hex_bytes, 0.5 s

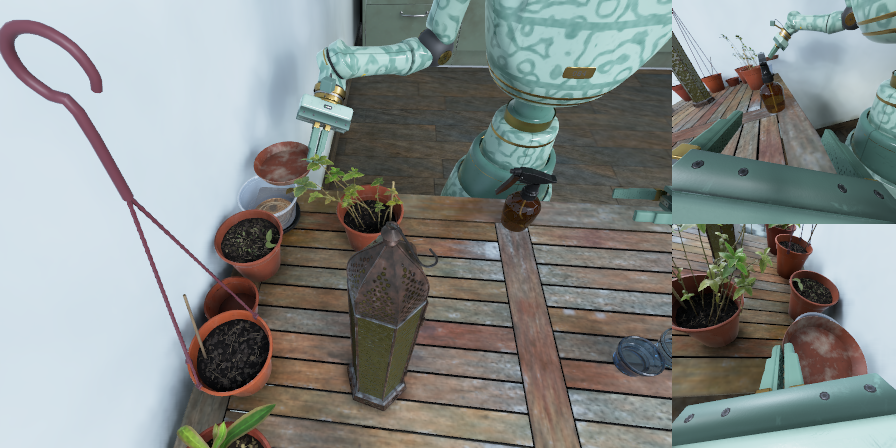R -78 541 601, -28 60 -75, -92 -38 3, 4. L 565 602 491, -96 14 24, 28 43 86, 110. Camera 676, -4 79 61, 100 6 0

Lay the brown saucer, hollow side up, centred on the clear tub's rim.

8428DD9F781B7E982CF6C800800801800800800000
